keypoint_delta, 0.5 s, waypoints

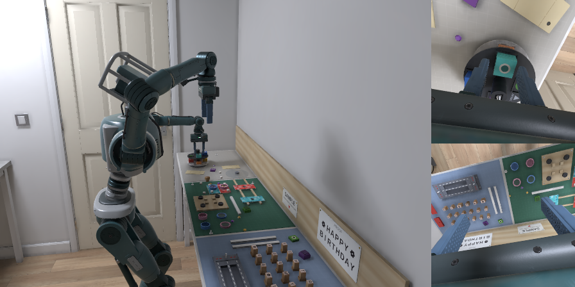R -33 238 1198, 0 100 0, -19 0 98, 110. L -110 639 2037, 0 100 1, -99 0 -16, 43. Base. Camera 1551, 0 27 96, 100 0 0

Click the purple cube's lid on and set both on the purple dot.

R500500500 L579514438500501516501501485 B500500500
